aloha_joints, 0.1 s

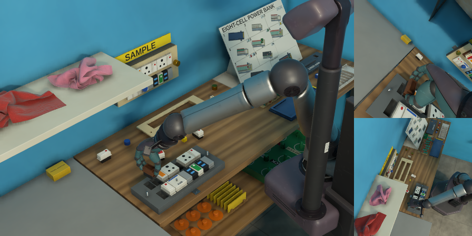R joints -94 32 -36 95 -14 33 56, 336 479 107, 0 0 -100, 94 35 0, 40, tips 15 20 124, 24 76 125, 6 75 125, -11 43 55, -22 42 50. Torso joints 574. Base. Camera -785 955 1148, 73 -38 -57, -50 -87 -5
[-1.646, 0.552, -0.633, 1.653, -0.241, 0.569, 0.977, 0.42, 0.015, 0.020, 0.124, 0.024, 0.076, 0.125, 0.006, 0.075, 0.125, -0.011, 0.043, 0.055, -0.022, 0.042, 0.050, 0.574, 0.000, 0.000, 0.000]

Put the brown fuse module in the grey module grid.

[-1.668, 0.630, -0.675, 1.611, -0.225, 0.607, 1.098, 0.27, 0.016, 0.033, 0.122, 0.023, 0.068, 0.124, 0.006, 0.068, 0.123, -0.011, 0.044, 0.055, -0.022, 0.042, 0.050, 0.574, 0.000, 0.000, 0.000]
